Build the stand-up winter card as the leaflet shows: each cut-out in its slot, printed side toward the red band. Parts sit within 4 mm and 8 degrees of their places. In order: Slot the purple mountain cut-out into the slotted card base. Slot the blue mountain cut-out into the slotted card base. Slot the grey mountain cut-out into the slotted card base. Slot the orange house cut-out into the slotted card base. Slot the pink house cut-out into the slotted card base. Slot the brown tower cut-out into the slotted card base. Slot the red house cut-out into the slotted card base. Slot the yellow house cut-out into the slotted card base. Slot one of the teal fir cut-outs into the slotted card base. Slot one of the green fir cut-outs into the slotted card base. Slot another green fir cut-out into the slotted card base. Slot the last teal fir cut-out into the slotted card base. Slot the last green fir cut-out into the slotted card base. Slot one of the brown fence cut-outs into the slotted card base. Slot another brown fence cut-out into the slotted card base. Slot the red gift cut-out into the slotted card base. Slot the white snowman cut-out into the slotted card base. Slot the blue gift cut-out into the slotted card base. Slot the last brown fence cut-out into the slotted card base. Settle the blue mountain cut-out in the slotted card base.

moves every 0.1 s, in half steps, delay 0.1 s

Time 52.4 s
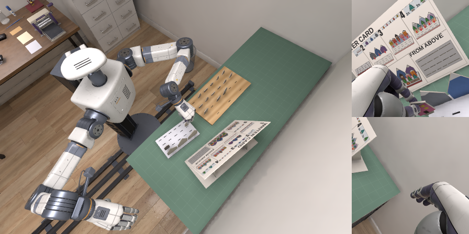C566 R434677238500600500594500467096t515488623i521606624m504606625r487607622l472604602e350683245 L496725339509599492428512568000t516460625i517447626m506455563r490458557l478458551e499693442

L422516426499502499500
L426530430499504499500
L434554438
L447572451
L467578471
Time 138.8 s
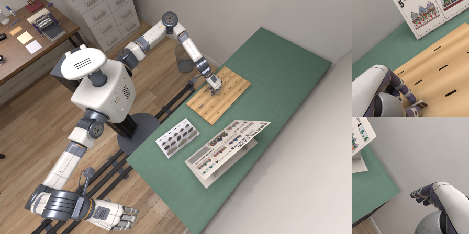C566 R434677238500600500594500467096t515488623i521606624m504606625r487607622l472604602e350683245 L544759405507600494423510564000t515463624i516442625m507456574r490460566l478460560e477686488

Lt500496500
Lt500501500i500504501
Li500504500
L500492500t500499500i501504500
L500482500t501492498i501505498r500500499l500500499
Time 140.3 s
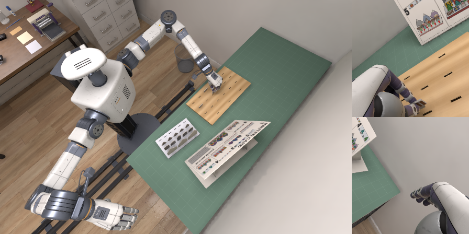C566 R434677238500600500594500467096t515488623i521606624m504606625r487607622l472604602e350683245 L544750404507600494423510564000t515459625i516446626m507456566r491460559l479460554e476684489

L442472448e504480490
L420492430500504500500m500499498r500499499l500499499
L413500423
L412502422499504501500
L410500423499504501500r500499499
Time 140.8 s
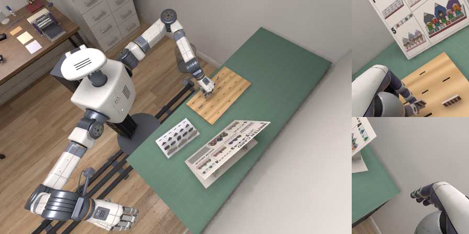C566 R434677238500600500594500467096t515488623i521606624m504606625r487607622l472604602e350683245 L528745390508599493425510565000t515459625i516446626m507455563r490459557l478458552e477681487

L410500423e533486452
L410500423500504500500
L412500422500504500500
L413500423501504501500
L412502422499504501500e542488412
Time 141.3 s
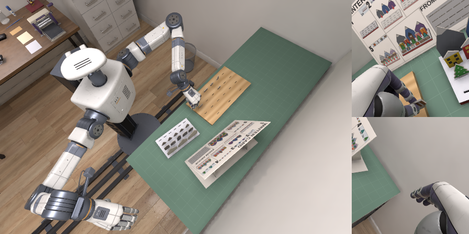C566 R434677238500600500594500467096t515488623i521606624m504606625r487607622l472604602e350683245 L506745371507599493427510567000t515459625i516446626m507455563r490458557l478458552e486679475

L413500423499504501500e537484402
L410500423500504500500e536486395
L412500424500504500500e530492387
L413500423500504500500e523494380
L413500423500504500500e516494375
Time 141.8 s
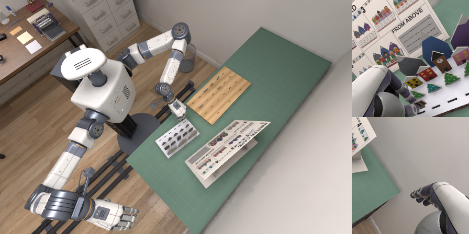C566 R434676238500600500594500467096t515488623i521606624m504606625r487607622l472604602e350683245 L484745352507599492429510570000t515459625i516446626m507455563r490458557l478458552e495676450

L413502423500504500500e506496371
L412500424500504500500e496498370
L412502424499504501500e486502371
L412506424499504501500e478508372
L430522437t502491497i501508497r500499500e478516394
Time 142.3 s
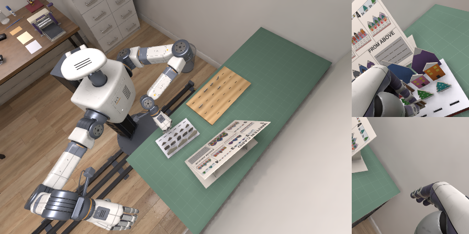C566 R434676238500600500594500467096t515488623i521606624m504606625r487607622l472604602e350683246 L462745333506599492431510572000t515459625i516446626m507455563r490458557l478458552e496675418

L456544462500502500500
L483546486
L497528497
hold
hold
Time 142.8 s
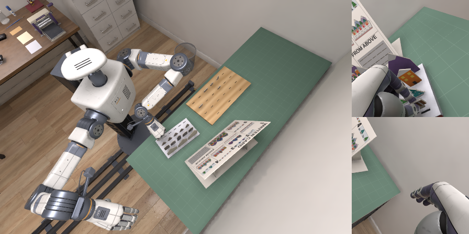C566 R434676238500600500594500467096t515488623i521606624m504606625r487607622l472604602e350683245 L454753326506599492432510573000t515459625i516446626m507455563r490457557l478458552e493681402

hold
L497510500501502501500
L496520501
L496522501
L500514500
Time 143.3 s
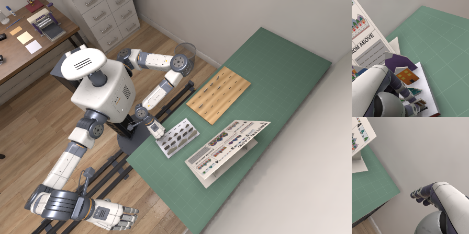C566 R434677238500600500594500467096t515488623i521606624m504606625r487607622l472604602e350683245 L454755326505600492433509573000t515459625i516446626m507455563r490457557l478458552e493682402

L503510500
L506512500
L503514500
L500516500
hold
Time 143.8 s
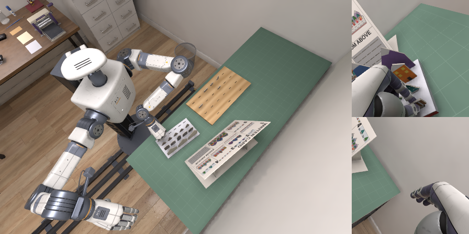C566 R434676238500600500594500467096t515488623i521606624m504606625r487607622l472604602e350683245 L454758326505600492433509573000t515459625i516446626m507455563r490457557l478458552e493684402

hold
hold
L500502500t501496499i501504499
Lt500499500i500501500
L500504500t500502500i500498500
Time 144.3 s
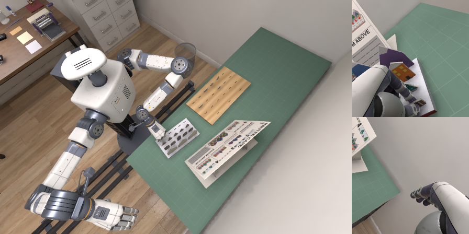C566 R434677238500600500594500467096t515488623i521606624m504606625r487607622l472604602e350683245 L454759326505600492433509573000t515459625i516445626m507455563r490457557l478458552e493685401

Lt500504500i499496500
Lt500508499i499493499m500500502r500501502l500501501
Lm500501505r500502503l500502503
Lt500504500i500497500m500501504r500501503l500501503
Lm500501507r500501506l501502504
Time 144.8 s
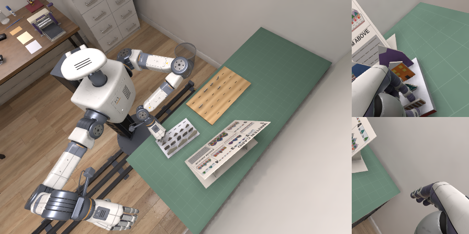C566 R434677238500600500594500467096t515488623i521606624m504606625r487607622l472604602e350683245 L454760326505600492433509573004t515467624i515439625m507456566r490459559l478460554e493686401

L501484501i500501500m499499504r500501505l501501505
L507460504m499499504r500501505e499466513
L526444520m500500502l500500502
L553452543501498499500m500501503l500500501
L576470563501496501500m500500502r500500501
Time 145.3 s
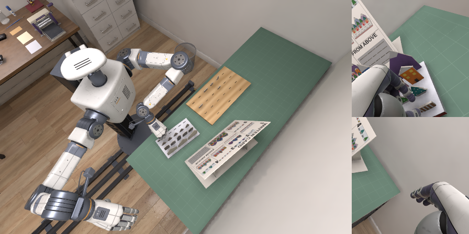C566 R434677238500600500594500467096t515488623i521606624m504606625r487607622l472604602e350683245 L457752329506600492433509573004t515467625i516439625m506456572r490460565l479461559e494680405

L590486574501494501500m500500502e518484624
L593496577500494500500e511490629
L591500576500494500500e503494629
L593500577500494500500e493500627
L591500576501494499500e486502618
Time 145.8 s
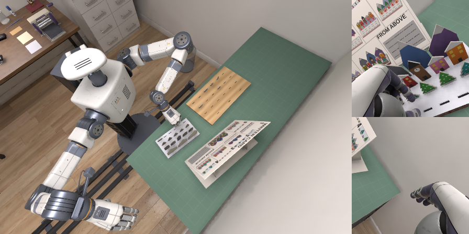C566 R434677238500600500594500467096t515488623i521606624m504606625r487607622l472604602e350684245 L479750347505600493429509570004t515467625i516439625m506456575r490460566l479461559e497677434

L593500577e477500615
L593500577500494500500
L593500577500494500500
L594500575500494500500
L594500575500494500500e463504581
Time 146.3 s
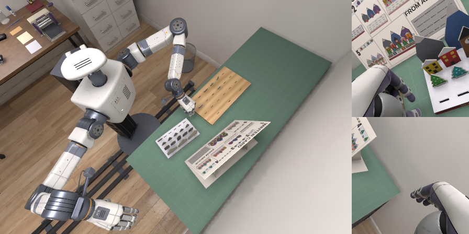C566 R434677238500600500594500467096t515488623i521606624m504606625r487607622l472604602e350684245 L502750366506600494426509567004t515467625i515439625m506456575r490460566l479461559e492678462

L593500577500494500500e462502570
L578504566500496497500e469504554
L557518548
L534522528500498500500
L517514511500498500500
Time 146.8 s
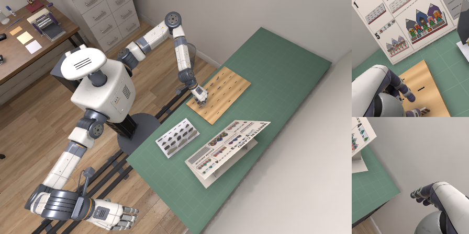C566 R434676238500600500594500467096t515488623i521606624m504606625r487607622l472604602e350683245 L520752381507600493424510564004t515467625i515439625m506456575r490460566l479461559e484680478

hold
hold
hold
L499516499
L499532499
L500532500
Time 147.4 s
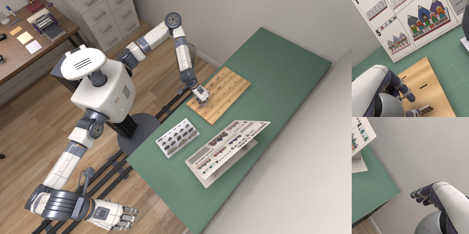C566 R434677238500600500594500467096t515488623i521606624m504606625r487607622l472604602e350683245 L522753382507600494424510564004t515467625i515439625m506456575r490460566l479461559e484681478

L500520500t500494500i500505500
L500512500
L500510500t500494500i501505500
L500506500t500494500i501506500
Lt500499500i501505500
